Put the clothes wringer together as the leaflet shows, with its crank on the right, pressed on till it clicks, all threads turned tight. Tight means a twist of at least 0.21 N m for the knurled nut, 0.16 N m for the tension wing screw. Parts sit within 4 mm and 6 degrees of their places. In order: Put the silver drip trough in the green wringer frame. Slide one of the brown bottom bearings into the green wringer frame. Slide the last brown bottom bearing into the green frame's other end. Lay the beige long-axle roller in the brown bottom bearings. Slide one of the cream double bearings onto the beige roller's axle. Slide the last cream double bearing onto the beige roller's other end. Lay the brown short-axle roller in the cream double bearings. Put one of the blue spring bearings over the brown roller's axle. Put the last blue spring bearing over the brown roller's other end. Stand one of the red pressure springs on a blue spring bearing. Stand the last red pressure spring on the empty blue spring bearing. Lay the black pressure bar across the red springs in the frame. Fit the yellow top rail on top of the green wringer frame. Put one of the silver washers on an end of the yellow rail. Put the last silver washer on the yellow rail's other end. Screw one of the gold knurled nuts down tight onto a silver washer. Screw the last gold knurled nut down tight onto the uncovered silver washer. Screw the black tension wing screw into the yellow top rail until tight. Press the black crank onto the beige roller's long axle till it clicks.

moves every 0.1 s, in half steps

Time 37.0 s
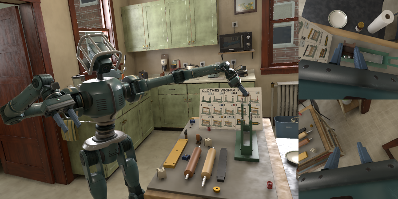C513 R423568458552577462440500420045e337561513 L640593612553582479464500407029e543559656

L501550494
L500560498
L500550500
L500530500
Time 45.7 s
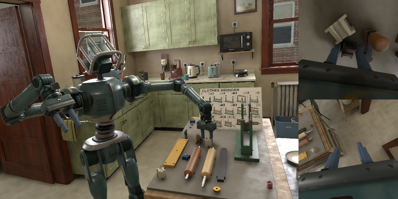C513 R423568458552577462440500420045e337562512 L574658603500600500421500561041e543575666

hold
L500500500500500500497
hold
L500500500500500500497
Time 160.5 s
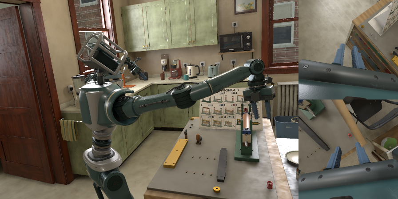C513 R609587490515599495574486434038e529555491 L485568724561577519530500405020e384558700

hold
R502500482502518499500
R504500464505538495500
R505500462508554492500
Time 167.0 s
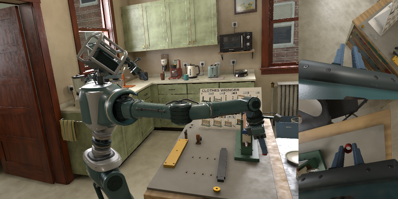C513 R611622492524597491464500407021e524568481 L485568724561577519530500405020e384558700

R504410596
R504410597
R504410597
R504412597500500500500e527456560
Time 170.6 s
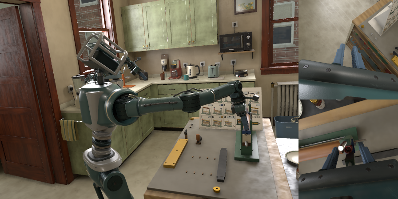C513 R613617543524597491464500407053e537565506 L485568724561577519530500405020e384558700

hold
hold
R500478500
R500448502
R498418501
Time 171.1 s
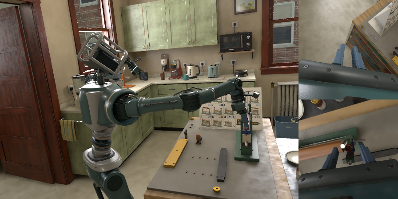C513 R613611544524597491464500407053e537563507 L485568724561577519530500405020e384558700

R496400499
R472406489497490503500
R437426479494474507500
R428464475491452510500
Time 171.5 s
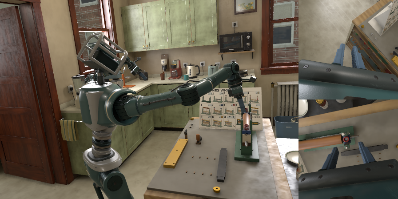C513 R607592542523597492473498404053e535556503 L485569724561577519530500405020e384558700

R437506479490436514500
R450534486490428518500
R456542487490424518500
R457542490492424517500
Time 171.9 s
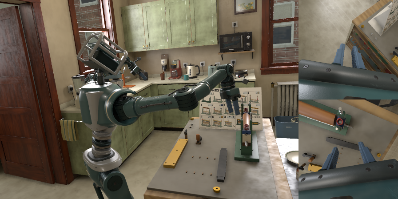C513 R595596538515599494526491404053e531560493 L485568724561577519530500405020e384558700

R460542488494424515500
R460544488496424516500e483512469
R458546488498424516500
R456556487499426514500
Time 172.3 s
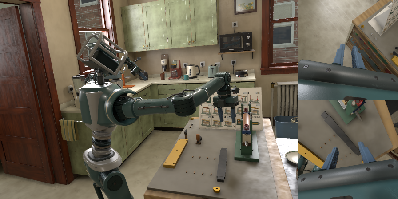C513 R587604536508600497570493429053e528563486 L485568724561577519530500405020e384558700

R456570487501432513500
R463564489502452509500
R477546493501474504500
R490526498
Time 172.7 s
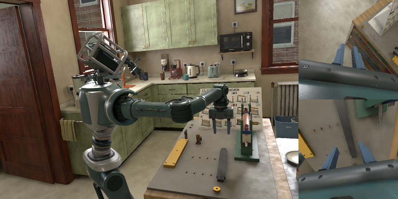C513 R578619533500600500594500466053e524567481 L485568724561577519530500405020e384558700

R498510500500498500500
hold
hold
R500522500
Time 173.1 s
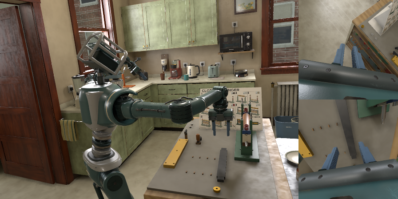C513 R578620533500600500594500467053e524568480 L485568724561577519530500405020e384558700

R500546502
R500568500
R502578500
R502582500
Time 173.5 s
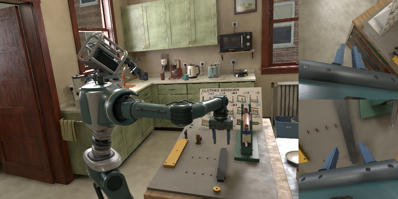C513 R578631533500600499594500466053e524571481 L485568724561577519530500405020e384558700

R501582502502500500500
R500582502e508514510
R500578500e509510513
R500564500
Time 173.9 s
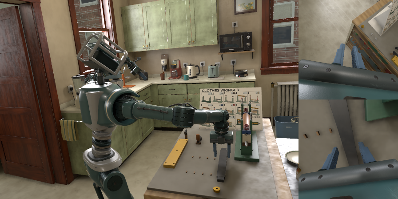C513 R578651533500600500594500466053e526574483 L485568724561577519530500405020e384558700

R500546500
R500530500
R500516500
R500506500
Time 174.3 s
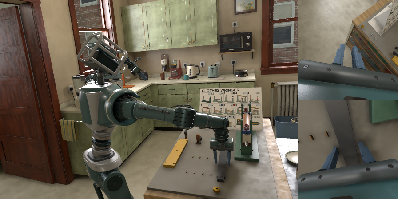C513 R578659533500600500594500466053e527576485 L485568724561577519530500405020e384558700

hold
R500500500
hold
R500500500500500500492
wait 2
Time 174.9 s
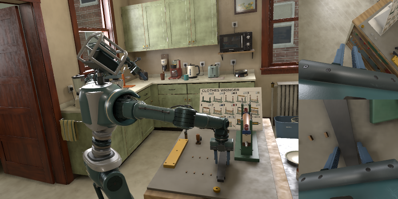C513 R578659533500600500594500466045e527576485 L485568724561577519530500405020e384558700

R500500500500500500492
hold
R500500500500500500492
hold
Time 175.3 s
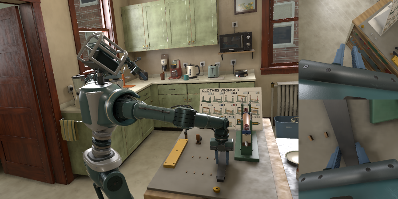C513 R578659533500600500594500467038e527576485 L485568724561577519530500405020e384558700

hold
R500498500
R500486500
R500466500
R500434500500502500500
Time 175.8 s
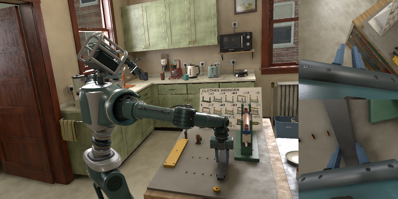C513 R578656533500600500594500466037e526575484 L485568724561577519530500405020e384558700

R500406500
R500386500500504500500
R500376500500504500500
R500380500500508500500
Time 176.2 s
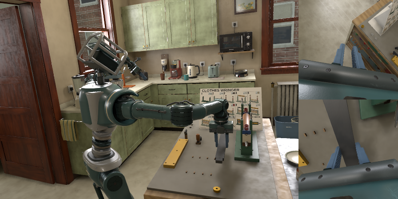C513 R578636533500600500593500464037e524570480 L485568724561577519530500405020e384558700

R500398500500512502500
R500440500500516502500
R500480500498520500500
R500500500498514500500
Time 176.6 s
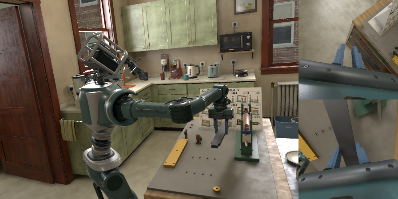C513 R578618533500600500588500453037e524568481 L485568724561577519530500405020e384558700

hold
hold
hold
B503502504
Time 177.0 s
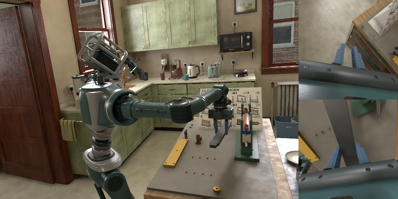C513 R578618533500600500587500451037e524568481 L485568724561577519530500405020e384558700

B512509516
B523518530
B531523538
B530523538
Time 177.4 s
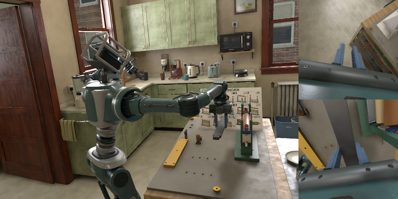C513 R585618560500600500592500460037e534568499 L475569742559577525539500408020e378558707

B523517529
B511508514
B509505511
B518510521
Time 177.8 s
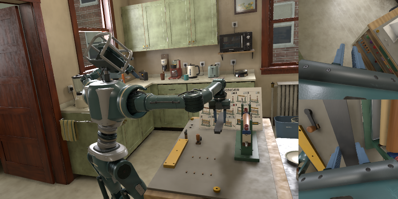C513 R588618575500600500594500465037e542568515 L468567750558576529544500410020e373558712

B530517535
B535521540
B530518535
B517510520
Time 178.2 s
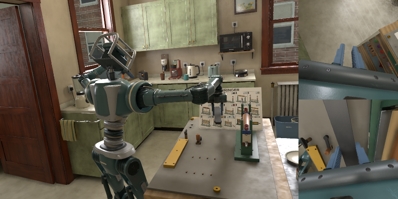C513 R594618610500600499597500475037e554568542 L455569771554577534553500415020e365558720

hold
hold
hold
hold
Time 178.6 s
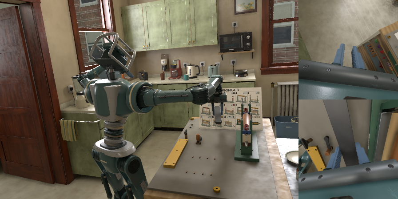C513 R594618608500600500597500475037e555568544 L455568769554576534553500415020e364558720

hold
hold
hold
hold
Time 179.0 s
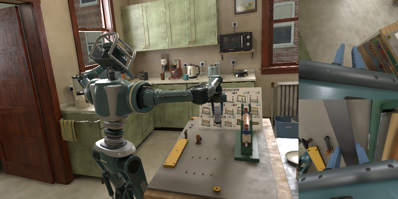C513 R594618609500600500597500475037e555568544 L455568769554577534553500415020e364558720

R502494499
R513466487
R529436474500502500500
R550418454500506500500
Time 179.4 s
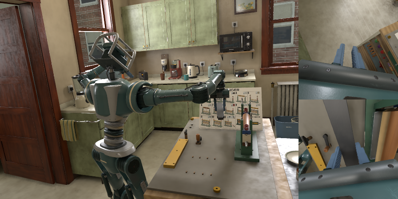C513 R598609605500600500597500474037e555566544 L455568769554577534553500415020e364558721

R569412436500508500500
R579414426500510500500
R582422423500510498500
R582448423499508498500
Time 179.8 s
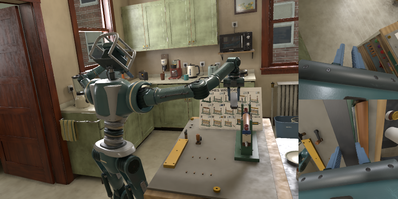C513 R615591589500600501595501468037e556562548 L455568769554577534553500415020e364558721

R579476428498508500500
R558502448498506500500
R534518471
R513516487
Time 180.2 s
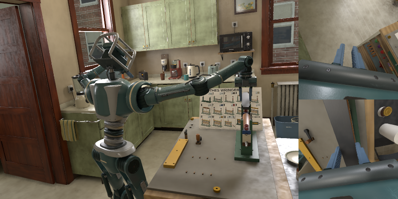C513 R626592579499600500594501465037e558559555 L455568769554577534553500415020e364558721

hold
hold
hold
R502514500
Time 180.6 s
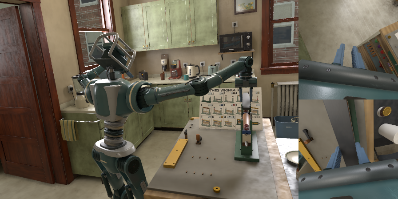C513 R626593579500600500594500465037e558559555 L455568769554577534553500415020e364558721

R502532500
R502552500
R500560502502500500500
R500546500
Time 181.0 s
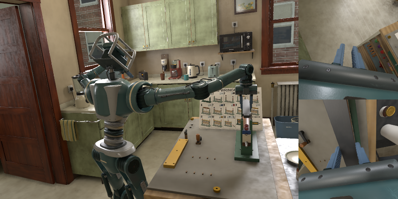C513 R626604579500600500593500464037e558564552 L455568769554577534553500415020e364558721

R500526500
R500514502
R500508502
hold
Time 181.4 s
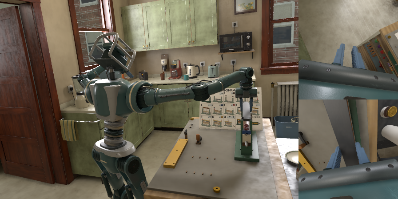C513 R626607579500600501593500464037e558565551 L455568769554577534553500415020e364558721

hold
hold
R500508500
R500518500
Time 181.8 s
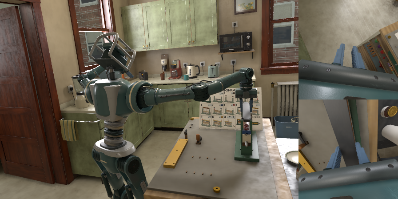C513 R626608579500600500593500464037e558565551 L455568769554577534553500415020e364558721

R500524500
R500522500
R498514500
R498506500
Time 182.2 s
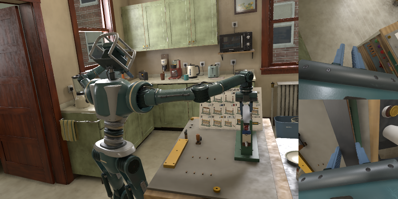C513 R626612579500600500593500464037e557567550 L455568769554577534553500415020e364558721

R500502500
hold
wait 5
R499498498
hold
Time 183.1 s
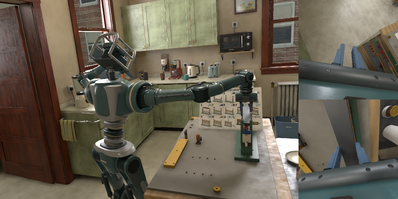C513 R626613579500600500593500464037e557567550 L455568769554577534553500415020e364558721

hold
hold
R500500500500500500539
hold
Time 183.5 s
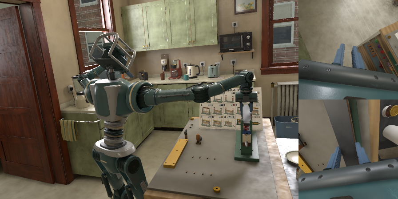C513 R626613579500600500593500464042e557567550 L455568769554577534553500415020e364558721

hold
hold
hold
hold
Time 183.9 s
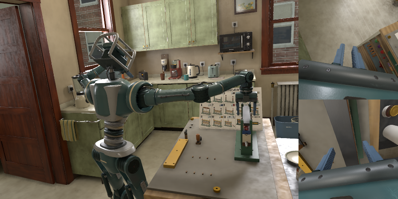C513 R626613579500600500593500464076e557567550 L455568769554577534553500415020e364558721

hold
hold
R500484500e500488502
R500456500
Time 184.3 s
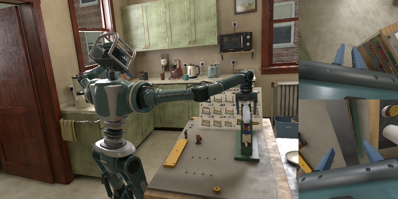C513 R626610579500600500593500464076e557566550 L455568769554577534553500415020e364558721

R496426501
R485408503
R462422512
R431460521498500500500
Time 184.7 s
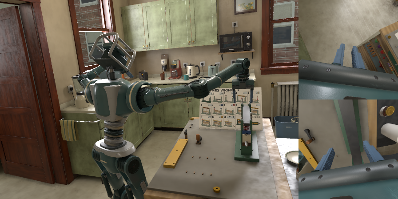C513 R620593581500600501593500464076e557561549 L455568770554577534553500415020e364558721

R408490525498500501500
R391500527493498503500
R377504532489496504500
R373510533485494505500
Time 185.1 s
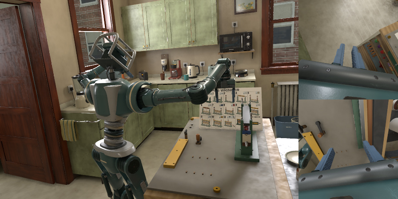C513 R600593586500600495594499466076e552565537 L455568769554577534553500415020e364558721

R376520530484494506500e487496478 Le500502500
R391544526486494509500e490496483
R411568522488494507500
R432586517490496506500
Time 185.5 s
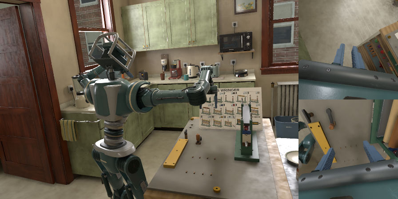C513 R574604592497598483596498471076e549566533 L455568769554577534553500415020e364558721

R452588511493498504500
R470570507
R483546504498500501500
R493522503500500502500
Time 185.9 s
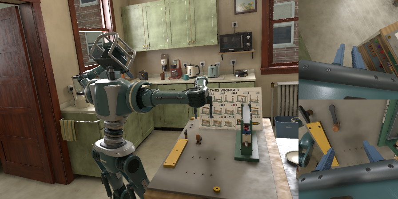C513 R569617594496598480596498472076e549568533 L455568769554577534553500415020e364559721

R498506501
hold
hold
B498499496
B494497482
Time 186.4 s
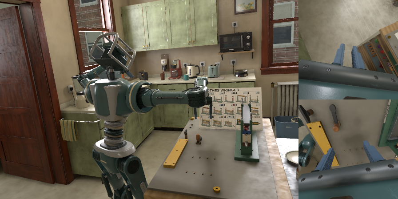C513 R568617593495598480596499471076e549568532 L456569769555577534553500415020e364559721

B489494465
B486492455
B486492458
B491495471
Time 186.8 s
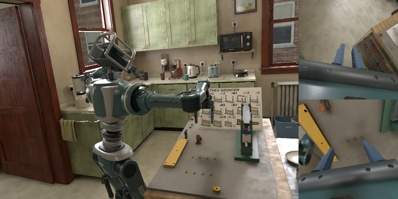C513 R565617571493598481592499460076e538568513 L473568759558577528543500410020e377558722

hold
hold
hold
hold
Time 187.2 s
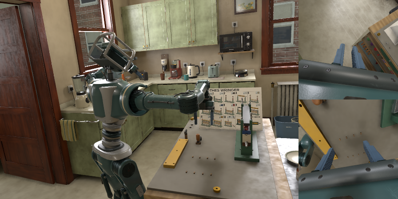C513 R564617568492598481591499459076e536568510 L476569758559577526541500409020e379558722

hold
hold
hold
R470500513
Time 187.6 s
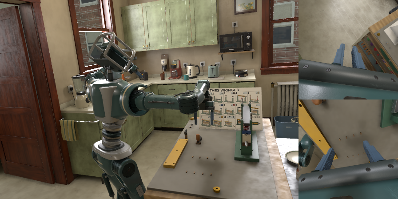C513 R564617568492598481591499459076e536568510 L476568758559577526541500409020e379558722

R436500526498500501500
R411500538493498503500
R397502545490496506500
R393514542488494507500
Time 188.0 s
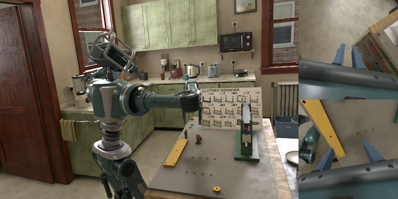C513 R546617576491597477592499460076e539567514 L476568758559577526541500409020e379558722

R403532537486494507500
R425554529488496505500e536496558
R450568521495498505500e525504543
R471558511497498503500
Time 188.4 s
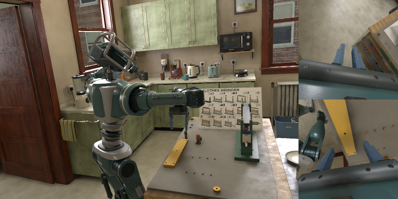C513 R529628583489594469593499464076e546566526 L476568758559577526541500409020e379558722

R484540506
R495520503
hold
R500500500
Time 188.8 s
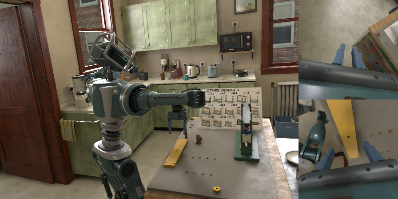C513 R527633583488594468593499464076e547568528 L476568758559577526541500409020e379558722

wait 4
R502500500
hold
hold
hold
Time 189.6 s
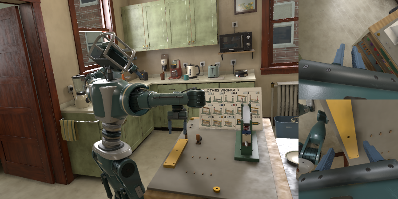C513 R527633583488594468593500464076e547568528 L476568758559577526541500409020e378558722

R500520500
R501542502
R501558502
R500566502
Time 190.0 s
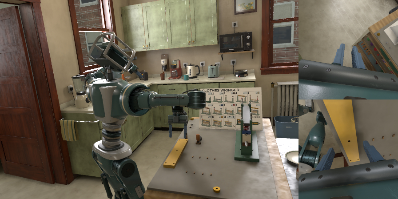C513 R527641584488594468593500464076e548571530 L476568758559577526541500409020e378558722

R500568500
R500562500
R500548500
R500534500e504506509
